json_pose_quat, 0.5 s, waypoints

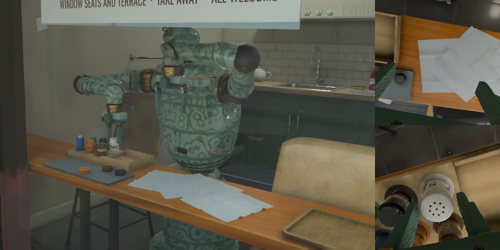R 389 -193 80, 0 -1 -100, 0 100 -1, 52. L 394 120 254, 0 0 -100, 0 100 0, 110. Base. Camera 1525 1072 474, -78 -60 -19, -61 79 4
{"right": {"position": [0.389, -0.193, 0.080], "rotation": [0.001, 0.000, 1.000, -0.004], "gripper": 0.052}, "left": {"position": [0.394, 0.120, 0.254], "rotation": [0.000, 0.000, -1.000, 0.000], "gripper": 0.110}, "base": [0.000, 0.000, 0.000]}

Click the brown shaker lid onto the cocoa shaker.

{"right": {"position": [0.388, -0.193, 0.109], "rotation": [0.002, 0.000, 1.000, -0.004]}}
